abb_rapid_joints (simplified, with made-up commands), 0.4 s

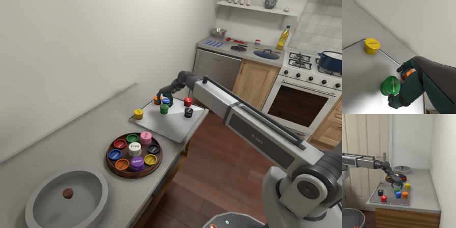R joints 47 93 196 15 -59 -25, 619 -524 933, 0 0 -100, 90 -43 0, 64, tips 15 8 122, 24 87 123, 6 87 123, -9 32 78, -18 32 70. Torso joints 601. Camera 508 419 1565, 5 -80 -60, -99 -13 9
MoveAbsJ [46.6,92.8,195.6,14.9,-58.8,-25.2], v10, fine, tool0;
g_MoveTo 63.8;
Set_thumb [14.8,8.2,121.6];
Set_index [24.1,87.2,123.0];
Set_middle [6.0,86.7,123.1];
Set_ring [-8.9,31.6,78.4];
Set_little [-18.2,32.2,70.1];
Set_torso [600.5];

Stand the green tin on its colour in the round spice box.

MoveAbsJ [46.5,92.8,195.4,14.8,-58.8,-25.1], v10, fine, tool0;
g_MoveTo 64.3;
Set_middle [6.0,86.3,123.1];
Set_ring [-8.9,31.4,77.7];
Set_little [-17.9,32.1,71.1];
